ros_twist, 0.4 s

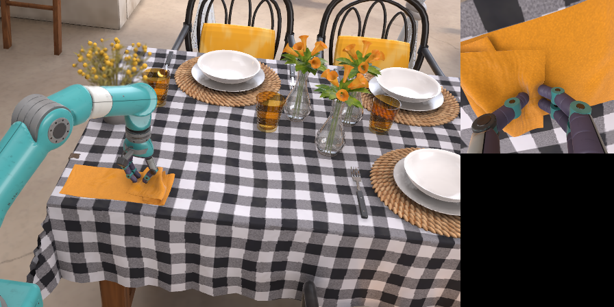R 501 -224 775, 1 2 -100, 20 98 2, 10, tips 0 -17 122, 10 7 123, -10 7 123. Camera -504 -508 1628, 80 5 -59, 12 -99 7

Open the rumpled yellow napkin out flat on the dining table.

twist: {linear: {x: 0.002, y: 0.011, z: -0.002}, angular: {x: 0.00, y: 0.00, z: 0.00}}
gripper: {position: 0.002}
thumb: {thumb_x: 0.000, thumb_y: 0.000, thumb_z: 0.000}
index: {index_x: 0.000, index_y: -0.013, index_z: 0.000}
middle: {middle_x: 0.000, middle_y: -0.012, middle_z: 0.000}
